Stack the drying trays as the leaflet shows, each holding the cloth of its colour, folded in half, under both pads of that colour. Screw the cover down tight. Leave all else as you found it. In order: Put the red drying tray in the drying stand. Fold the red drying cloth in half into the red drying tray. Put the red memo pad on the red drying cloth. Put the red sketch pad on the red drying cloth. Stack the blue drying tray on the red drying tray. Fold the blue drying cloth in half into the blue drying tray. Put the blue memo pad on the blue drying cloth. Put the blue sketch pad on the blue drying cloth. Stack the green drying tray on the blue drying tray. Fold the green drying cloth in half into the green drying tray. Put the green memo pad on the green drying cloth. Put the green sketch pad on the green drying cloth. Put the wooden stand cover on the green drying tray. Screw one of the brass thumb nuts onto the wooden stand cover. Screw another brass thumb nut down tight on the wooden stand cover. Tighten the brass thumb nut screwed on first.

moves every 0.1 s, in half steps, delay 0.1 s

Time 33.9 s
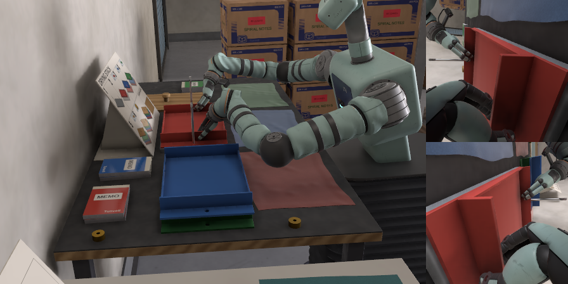C523 R480645681440580497506501400019t513523604i517555605m504555605e573621717 L485645607440580497506501400020t513477604i518445605m506445605e540620519

Rt500497500 Lm498497500
Lm498499500
hold
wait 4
R501496496 L503496495
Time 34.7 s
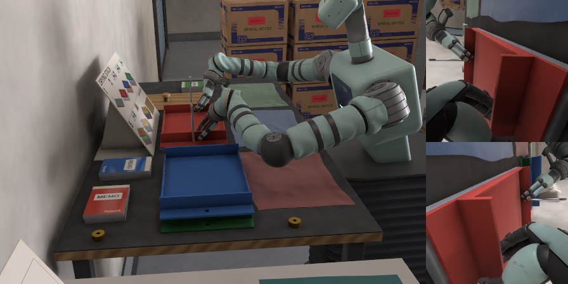C523 R480645681440580497506501400026t513520604i517558605m504558605e573621717 L485645607440580497506501400026t513480604i518442605m504442605e540620519

R503496495
hold
hold
Rt500499500i500501500m500501500 L504496499i500499500m499499500
R506492499i500502500m500502500 L508494498t500501500m499498500
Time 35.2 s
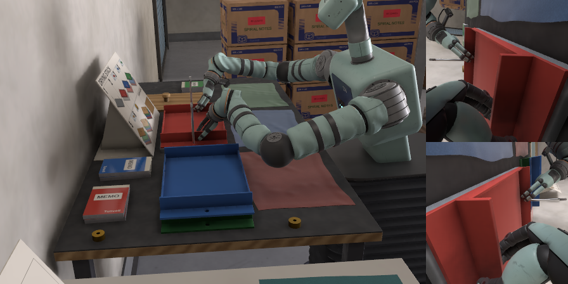C523 R480645680440580497506501400026t513520604i517558605m504558605e573621717 L485645606440580497506501400026t513480604i518441605m504442605e540619518

R508486498t500497500i500503500m500503500 L510488498t500503500i500497500m500497500
R514476499 L516476498
R520466499t500497500i500503500m500503500 L520466499m500498500
R526458498 L524458499t500502500i500498500m500498500
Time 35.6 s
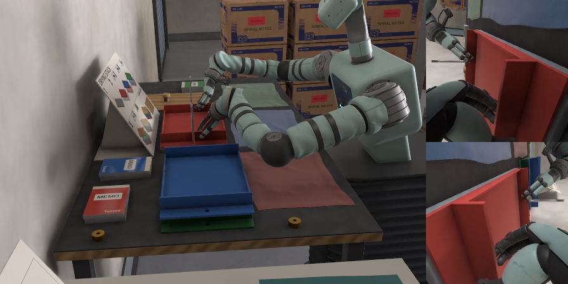C523 R482642680440580497506501400031t513518604i517561605m504561605e575618719 L487642606440580497506501400031t513483604i518439605m504439605e539617517

R530452495t500497500i500503500m500503500 L528452498500500498500t500503500i500497500m500497500
R529452485499500496500t500497500i500503500 L533452493501500496500t500503500i500497500m500497500
R530456471500500492500t500497500m500502500 L538456487500500492500
R532460450501498487500t500497500i500503500m500503500 L542460476501500487500t500504500i500497500m500497500
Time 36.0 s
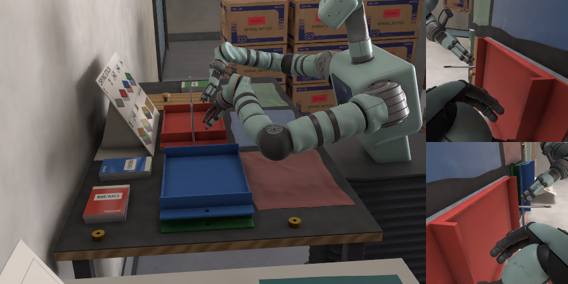C523 R488632678441581497506501400037t513515604i517565605m504564605e578611722 L494632606441581497506501400037t512485604i518436605m503436606e538611515

R532462431500498484500 L547462471500500484500t500503500
R533464419499498480500t500496500i500504500m500504500 L551466464499500480500t500504500i500496500m500496500
R534466412499498478500t500497500i500502500m500502500 L553468461501498477500t500502500i500498500m500498500
R533466411499498478500t500496500i500503500m500503500 L553468461501498477500t500504500i500497500m500497500
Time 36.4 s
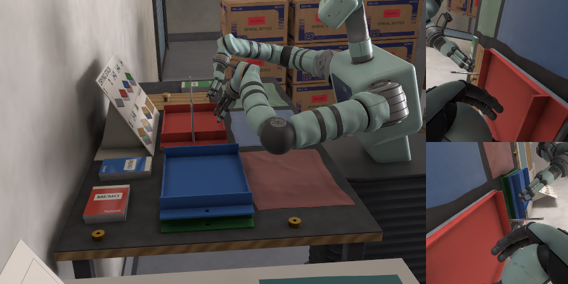C523 R495625663453588497507501400045t512511604i517568605m503568605e572603720 L504625599452588497506500400044t512489604i518432605m503432606e539604508

R531468409499498480500 L553470461501500477500
R526472408500498482500 L550476460501500479500
R522478405500500482500 L545482461500500482500
R513484405500500484500 L540488460500500484500
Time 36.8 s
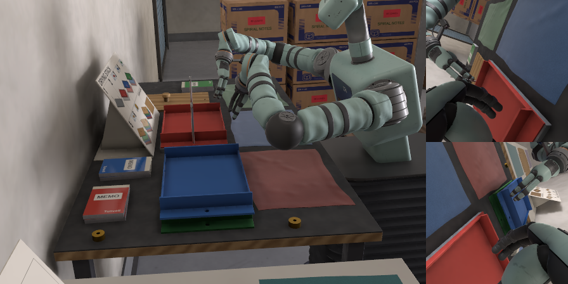C523 R501620643467594498507500400049t512508604i518570605m503570605e559600713 L515620591466594498507500400049t512492604i518430605m503430606e543598499

R507490402499498488500 L536494459501500485500
R502492401500498490500 L534498460501500487500
R500494402500500490500 L532500460499500488500
R500496400500500492500 L532502460500500490500
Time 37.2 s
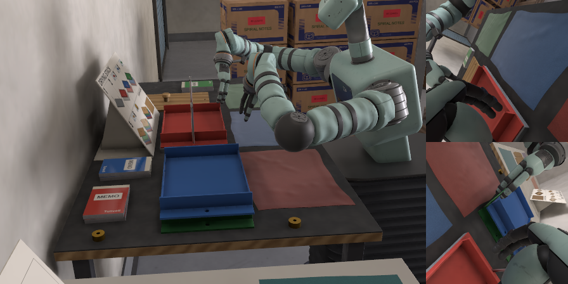C523 R502618622477597499507500400050t512508604i518570605m503570605e544600700 L523619583476597499507500400050t512492604i518430605m503430606e548597491

R500496402500500492500 L532500462500500490500
R500496402498500492500 L532500462500500490500
R500496402498500492500 L532502460502500489500
R498496402498500490500 L530502460502500489500
